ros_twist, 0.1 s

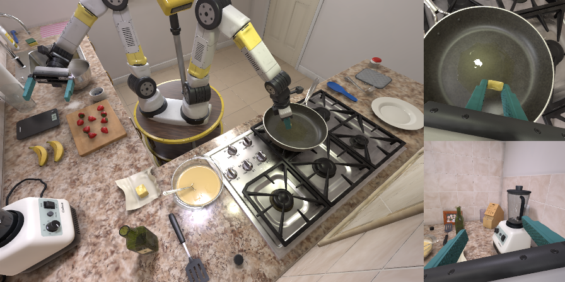R 438 -305 1282, 90 42 -10, 43 -86 26, 110. L 165 629 1041, -10 41 -91, 97 24 -1, 31. Camera 844 415 1732, -58 -14 -80, -21 98 -2

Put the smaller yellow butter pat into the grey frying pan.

right_twist: {linear: {x: 0.000, y: 0.000, z: 0.000}, angular: {x: 0.00, y: 0.00, z: 0.00}}
right_gripper: {position: 0.110}
left_twist: {linear: {x: -0.107, y: 0.059, z: -0.106}, angular: {x: -0.01, y: 0.03, z: 0.04}}
left_gripper: {position: 0.030}
